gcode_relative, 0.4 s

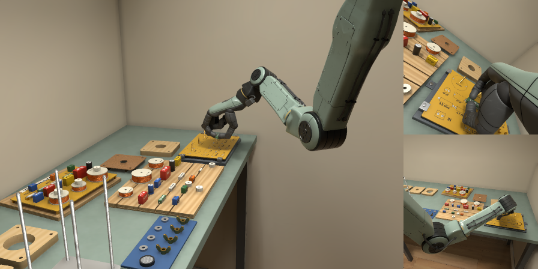R 553 -324 66, 13 1 -99, 99 6 13, 0, tips 22 44 128, 24 69 130, 8 53 78, -13 50 70. Camera 57 906 503, 39 -87 -30, -91 -41 -1

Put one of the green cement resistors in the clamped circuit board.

G91 G1 X1.2 Y0.1 Z-30.4 A-0.3 B0.2 C0.3 S0.0
